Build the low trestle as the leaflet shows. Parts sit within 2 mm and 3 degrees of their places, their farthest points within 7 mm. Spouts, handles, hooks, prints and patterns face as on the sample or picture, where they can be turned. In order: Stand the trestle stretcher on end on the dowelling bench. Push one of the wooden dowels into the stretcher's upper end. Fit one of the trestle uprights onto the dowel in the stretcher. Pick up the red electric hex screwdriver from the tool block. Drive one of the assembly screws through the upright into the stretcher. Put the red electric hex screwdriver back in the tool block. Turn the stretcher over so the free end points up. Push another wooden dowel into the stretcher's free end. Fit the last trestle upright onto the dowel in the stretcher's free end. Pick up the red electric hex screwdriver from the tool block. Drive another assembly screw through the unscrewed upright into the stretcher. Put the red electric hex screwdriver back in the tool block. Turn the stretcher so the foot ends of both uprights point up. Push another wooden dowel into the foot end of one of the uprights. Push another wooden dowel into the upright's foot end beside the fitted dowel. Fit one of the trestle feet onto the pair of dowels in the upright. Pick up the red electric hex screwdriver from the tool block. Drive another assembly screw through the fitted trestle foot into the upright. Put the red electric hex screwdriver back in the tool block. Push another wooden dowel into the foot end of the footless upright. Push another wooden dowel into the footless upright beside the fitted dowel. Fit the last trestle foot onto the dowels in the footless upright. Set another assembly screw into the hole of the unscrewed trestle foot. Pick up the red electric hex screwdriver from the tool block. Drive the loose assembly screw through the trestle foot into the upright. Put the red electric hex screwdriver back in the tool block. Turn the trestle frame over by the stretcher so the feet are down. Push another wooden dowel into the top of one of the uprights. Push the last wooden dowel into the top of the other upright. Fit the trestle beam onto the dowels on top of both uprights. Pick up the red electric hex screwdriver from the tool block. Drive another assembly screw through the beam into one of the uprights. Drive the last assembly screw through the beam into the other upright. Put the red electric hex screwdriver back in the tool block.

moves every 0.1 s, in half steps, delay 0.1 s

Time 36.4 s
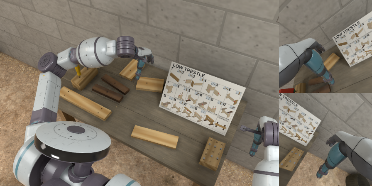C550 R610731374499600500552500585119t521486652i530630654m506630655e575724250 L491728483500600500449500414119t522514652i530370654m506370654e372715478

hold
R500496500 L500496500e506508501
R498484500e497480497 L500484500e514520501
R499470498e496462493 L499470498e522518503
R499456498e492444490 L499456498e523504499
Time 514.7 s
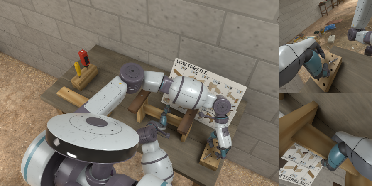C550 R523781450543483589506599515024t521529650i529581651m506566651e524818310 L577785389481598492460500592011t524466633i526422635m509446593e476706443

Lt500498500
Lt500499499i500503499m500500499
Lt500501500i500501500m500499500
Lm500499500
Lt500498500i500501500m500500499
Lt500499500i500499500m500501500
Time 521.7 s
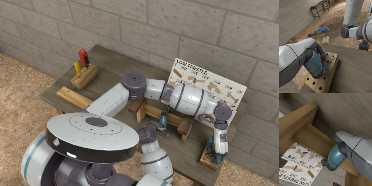C550 R523781450543483589507599515024t521529650i529581651m506566651e524818310 L575794387480598494474500597006t524461632i527422635m509445593e478719441

Lt500500501e500506500
hold
Li500500501
Lt500501502
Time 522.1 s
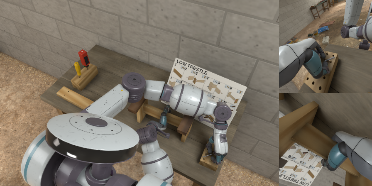C550 R523781450543483589507599515024t521529650i529581651m506566651e524819310 L575794387480598495474500597006t524460633i527423635m509445593e478720441

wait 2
Li499500500
Lt500500501i500502500
Lt499496500i500505500e500510498
L499502498t500496500e496516499
Li501505500e498512500
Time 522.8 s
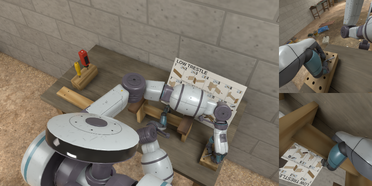C550 R523781450543483589507599515024t521529650i529581651m506566651e524818310 L575794387480598495474500597001t524457633i527427635m509445593e477721441

L500500500t500497500i501505500
Li501505500
Lt500497500i501505500
Lt500501500i500501500
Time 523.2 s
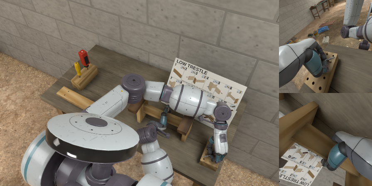C550 R523781450543483589507599515024t521529650i529581651m506566651e524818310 L575794387480598495474500597000t524455633i528432636m509445593e477722441

Lt500499499i500502498m500500498
Lt500497498i500503497m500501496
Li500502498
Lt500498499i500501500m500500496
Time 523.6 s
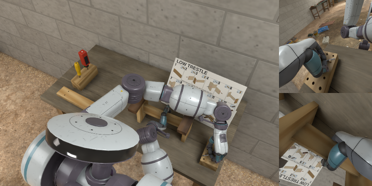C550 R523781450543483589507599515024t521529650i529581651m506566651e524818310 L575794387480598495474500597000t524454632i528433634m509446589e477722441

Lt500499500m500500496
Lm500500496
Lm500500497
Lt500498500m500499498
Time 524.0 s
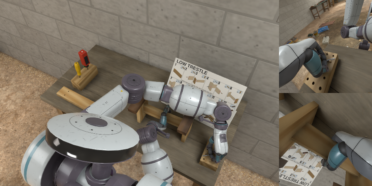C550 R523781450543483589507599515024t521529650i529581651m506566651e524818310 L575794387480598495474500597000t524454632i528433635m509446584e477722441

hold
Lm500500499
Lt501498499i501502500m500500499
Lt501497499
L500496500m500500499e500506500
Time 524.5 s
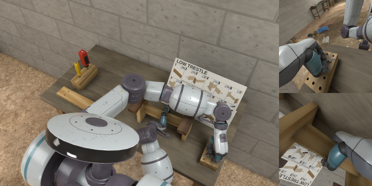C550 R523781450543483589507599515024t521529650i529581651m506566651e524818310 L575794387480598495474500597000t524454633i528433635m509445583e477722441

L500490500i500503499m500500498e498510500
L498486500t500498499i499502499m500500499e496512501
L500484500i500502499e498510500
L500486498m500500501e500504500
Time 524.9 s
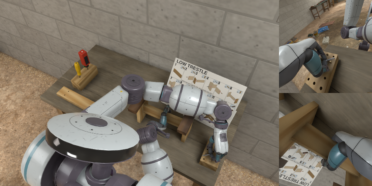C550 R523781450543483589507599515024t521529650i529581651m506566651e524818310 L575792387480598495474500597000t524454633i528433635m509445582e476724441

L500484500m500500502
L500484500
L500484500
L500486500
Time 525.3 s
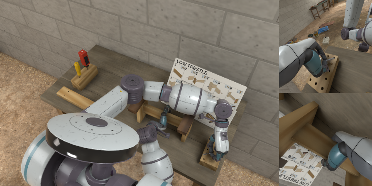C550 R523781450543483589507599515024t521529650i529581651m506566651e524818310 L575788387480598495474500597000t524454633i528433636m509445583e476723441

L500490500
L500494500
hold
hold
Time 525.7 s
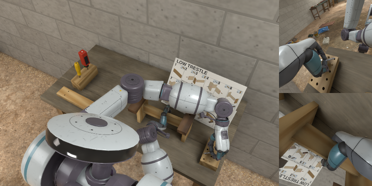C550 R523781450543483589507599515024t521529650i529581651m506566651e524818310 L575786387480598495474500597000t524454633i528433636m509445583e476722442

Ri501483496
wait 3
L495490503502500492500
L490478508506500485500
L484462517508498477500
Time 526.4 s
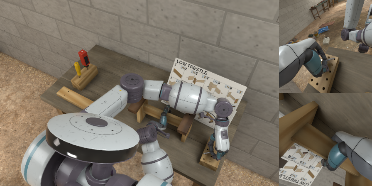C550 R523781450544483588506599515024t521529650i530581651m506566651e524819310 L574785387483599496474500597000t524454633i528433636m509445584e473721444

L479452520507498469500e433472546
L476450523508498465500e425470548
L476448523509500463500e422476543
L476448521509500463500e421482539
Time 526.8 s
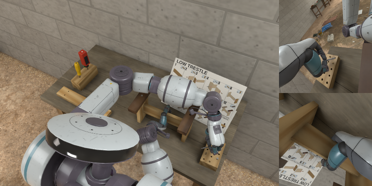C550 R523781450543483589506599515024t521529650i530581651m506566651e524818310 L571775392507600503473499596000t524454633i528433636m509445584e457715454

L476450521508498465500e422484535
L476452521508498465500e423488531
L478448523509500463500e422490526
L478450523509500463500
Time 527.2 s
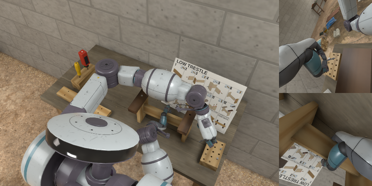C550 R523781450543483589506599515024t521529650i530581651m506566651e524818310 L567762398537592511472500596000t524454633i528433636m509445584e440711461

L478454523511498464500
L478454522511498464500
L478452522510500465500
L475458525508500465500e421506512
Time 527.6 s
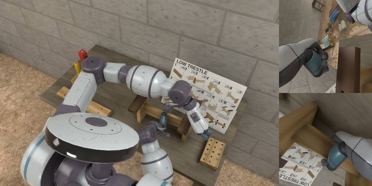C550 R523781450543483589506599515024t521529650i530581651m506566651e524818310 L563752402558580518471499596000t524454633i528433636m509445584e424712464

L474462531509498463500e420512508
L471468536511498464500
L470470538513498464500
L470474540511498464500t501497499
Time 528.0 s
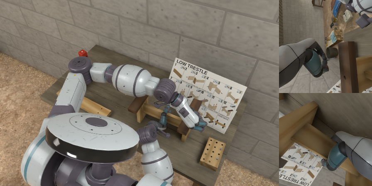C550 R523781450543483589506599515024t521529650i530581651m506566651e524818310 L558742411578557525469500595000t524454633i528433636m509445584e406715465

L470472540511500464500t501498499
L470474540511500464500t501497499
L470478538511498464500i500503499m500500499e425526488
L476494533509498469500t500496498i500504498m500500497e439524487
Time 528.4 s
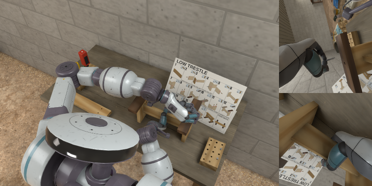C550 R523781450543483589506599515024t521529650i530581651m506566651e524818310 L552736418589535529469500595000t525453633i528433636m509445584e389722463

L482510524508498477500t500497498i500503498
L492526515505500487500t500497499i500502499
L499532506t500498499m500500501
L502522500500500500500
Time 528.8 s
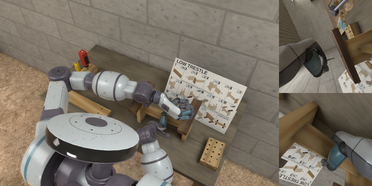C550 R523781450543483589506599515024t521529650i530581651m506566651e524818310 L549739423593520531468500595000t524453633i528433636m509445581e383725462

L500508498m500500502
hold
hold
hold
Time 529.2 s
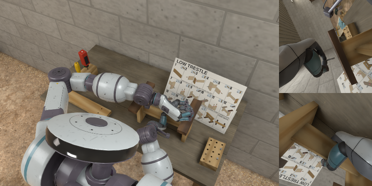C550 R523781450543483589506599515024t521529650i530581651m506566651e524818310 L549740423593521531468500595000t524453633i528433636m509445583e383726462

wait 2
L501500502496500499500
L501502502494500499500
L501502504494500499500e500506498
L503502505492500500500e499514498
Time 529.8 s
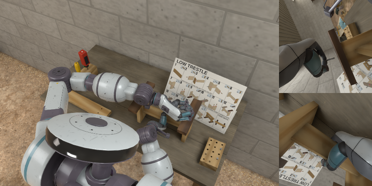C550 R523781450543483589506599515024t521529650i530581651m506566651e524818310 L549740423593521531468503595000t524453633i528433636m509445583e383727462

L503504505492500500500e501516496
L503504505494500499500e499518496
L501506502494500499500
L501506502494500499500
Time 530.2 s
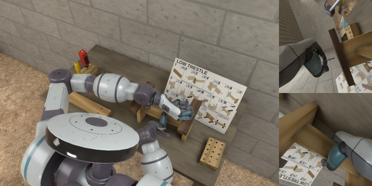C550 R523781450543483589506599515024t521529650i530581651m506566651e524818310 L550741424593522529468508594000t524454633i528433636m509445583e383730461

L500510502
L500510500
L500506500
hold
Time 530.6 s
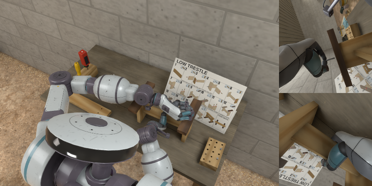C550 R523781450543483589506599515024t521529650i531581651m506566651e524818310 L550743424593523529468510594000t524453633i528433636m509445583e383732460

hold
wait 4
L500504500
L500508500
L500508500
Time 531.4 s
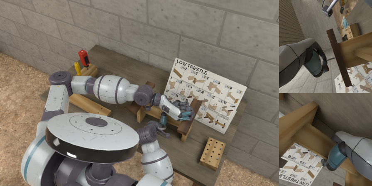C550 R523781450543483589506599515024t521529650i531581651m506566651e524818310 L550744424593523529468510594000t524454633i528433636m509445583e383733460

L498508500
L499508498
Rt505543486 L500508498
hold
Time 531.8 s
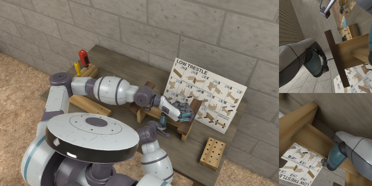C550 R523781450543483589506599515024t521529650i531581651m506566651e524818310 L550746424593523529468510594000t524454633i528433636m509445583e383734460

L500502500
hold
hold
hold
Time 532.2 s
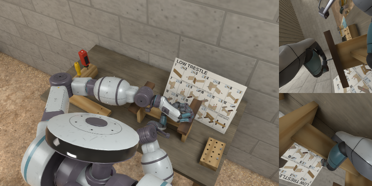C550 R523781450543483589507599515024t522529650i531581651m506566651e524818310 L550746424593523529468510594000t524454633i527433636m509445583e383734460

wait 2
L500506500
L500512500
L500514500
L500514500
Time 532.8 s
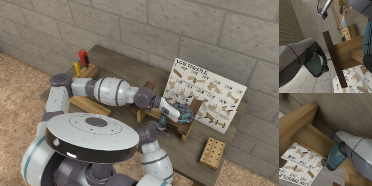C550 R523781450543483589507599515024t522529650i531581651m506566651e524818310 L550748424593523529468510594000t524454633i527433636m509445583e382736459

L500514500
L502512500e502500500
Lt501497499e501494502
Lt501498499
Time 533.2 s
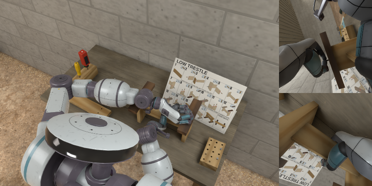C550 R523781450543483589507599515024t522529650i531581651m506566651e524818310 L550750424593522529468510594000t524454633i528433636m509445583e382736459

L500502500t500499500i500501500
Lt500501500i500499500
hold
Lt501501500i500498500
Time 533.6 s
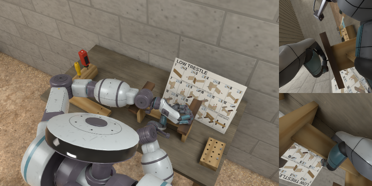C550 R523781450543483589507599515024t522529650i531581651m506566651e524818310 L550750424593523529468510594000t523455633i528433636m509445583e382736459

Lt501502500
Lt500504500i499497500
Lt500507500i499492500m500500503
Lt500506500i499491500m500501506
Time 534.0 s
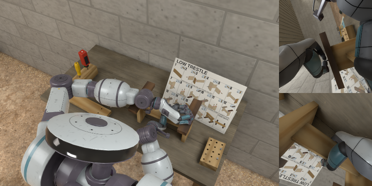C550 R523781450543483589507599515024t522529650i531581651m506566651e524818310 L550750424593523529468510594001t524459633i527429636m509445584e382736459

Lt500503500m500500507
Lm500500506
hold
Lm500500502
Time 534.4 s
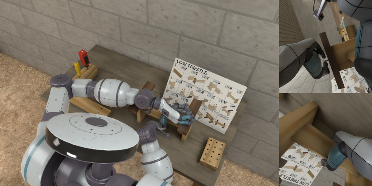C550 R523781450543483589507599515024t522529650i531581651m506566651e524818310 L550750424593523529468510594007t524462633i526422636m509446593e382736459

hold
hold
Lm500500501
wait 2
L500484500
L500466500
L500450500
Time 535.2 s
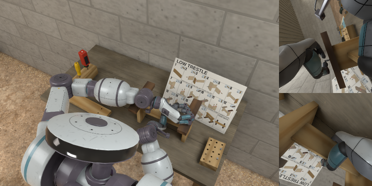C550 R523781450543483589507599515024t522529650i531581651m506566651e524818310 L550747424593522529468510594007t524462633i526422636m509446593e383734460

L500442500
L500448498
L500462498
L500480500
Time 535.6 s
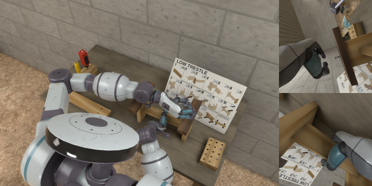C550 R523781450543483589507599515024t522529650i531581651m506566651e524818310 L550736424593523529468510594007t524462633i526422636m509446593e383727461

Rt503543486i499484497m501491497
hold
hold
Lt500501502i500498502m499500501
Lt501507509i499488512m499499514
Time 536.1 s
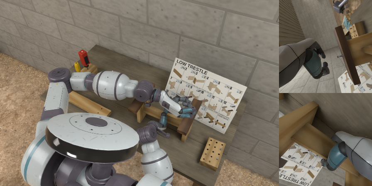C550 R523781450543483589507599515025t522529650i530582652m507566651e524818310 L550735424593523529468510594008t524462633i526422636m509446593e383727461

Lt501524519i500469519m498487538
Lt501538518i502457514m498453555
Lt498540508i505465504m498429543
Lt497527500i504484499m499448520
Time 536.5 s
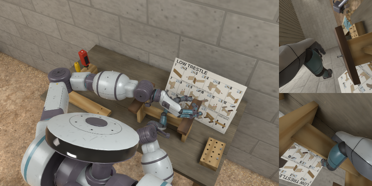C550 R523781450543483589507599515025t522529650i530582652m507566651e524818310 L550735424593523529468510594089t524499654i528377655m506402652e383727461

Lt497514498i502493499m500471502
Lm500487500
hold
Lm500496500
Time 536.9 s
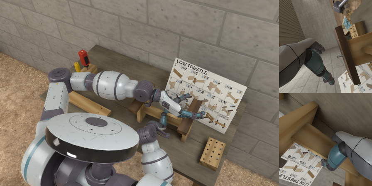C550 R523781450543483589507599515025t522529650i530582652m507566651e524818310 L550735424593523529468510594119t521513652i530371654m506370655e383727461

hold
L490500506500498502500t500493501i500504501m500504500
L473500516t500489501i500507500m500507500
L452498530499496504500t500488501i500509500m500510500
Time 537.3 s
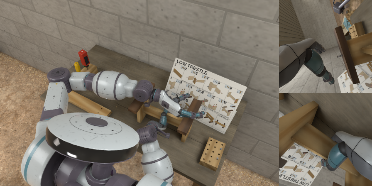C550 R523781450543483589507599515025t522529650i530582652m507566651e524818310 L548735426593523530467510594111t522507653i530377656m506374654e380727461

L430498545497494505500t500489500i500508499m500510500e423496479
L418498552496494507500t500489500i500508499m500511500e410498472
L412498557496492507500t500489500i500509500m500511500
L412500557496492509500t500489500i500509500m500511500
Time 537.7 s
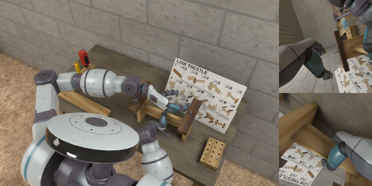C550 R523781450543483589507599515025t522529650i530582652m507566651e524818310 L528735438589530534461511592081t522491653i529390654m506389654e361726455

L410500557496492509500t500489500i500510500m500511500e411494460
L410498557496492507500t500492500i500511500m500511500e414488457
L412498559498492508500t500498500i500505500m500505500e418484456
L412500559498492510500t500498500i500505500m500505500e422480455
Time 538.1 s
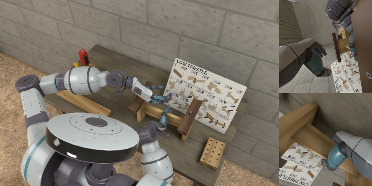C550 R523781450543483589507599515025t522529650i530581652m507566651e524818310 L511735449586535538456510589062t522482653i529400655m506400654e343724446

L412500559496492509500t500498500m500502500e427478454
L412498559496492507500t501480497i500514498m500507498e429474452
L410500559496492507500t500499500i500501500m500501500e437466454
L410500559496492509500
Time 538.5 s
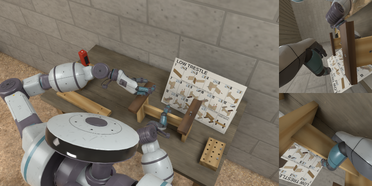C550 R523781450543483589507599515025t522529650i530581652m507566651e524818310 L491735462581541541451510586044t522472652i529409654m506405653e327719435

L412498559496492509500m500498501
L412500559496492509500
L412500559498492510500
L412500559498490508500
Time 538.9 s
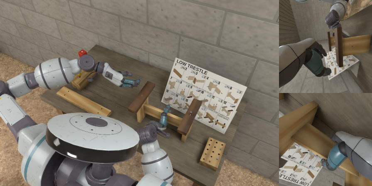C550 R523781450543483589507599515025t522529650i530582652m507566651e524819310 L471735475576548545445509583057t521481653i529404654m506403654e317712426

L412500557496490507500
L410500557496492509500
Ri499483495m500491496 L410498559496492509500
L412500559496492509500
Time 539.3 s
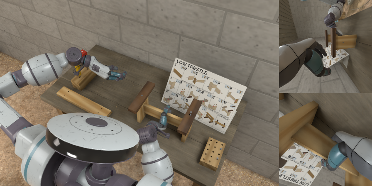C550 R523781450543483589507599515024t522529650i530581651m507566651e524819310 L451735487570553548440508579057t521481653i529404654m506403654e310706418

L412500559496492509500
L412500559498492510500
Ri500486498 L412500559498490510500
L412500557496490509500
